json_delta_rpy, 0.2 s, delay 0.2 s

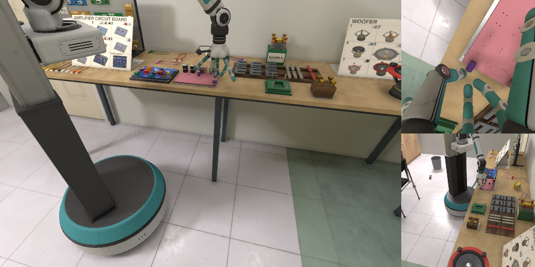R 624 -231 844, 0 0 -100, 98 21 0, 20, tips 0 -18 146, 113 -37 129, 10 14 146, -11 15 147, -112 -36 130. Base. Camera -81 -889 1239, 52 58 -63, 74 -67 -1

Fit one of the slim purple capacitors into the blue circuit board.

{"arm": {"position": {"x": 0.1, "y": -0.3, "z": -4.4}, "rotation": {"roll": 0.0, "pitch": 0.0, "yaw": 0.2}, "grip": 0.12}}
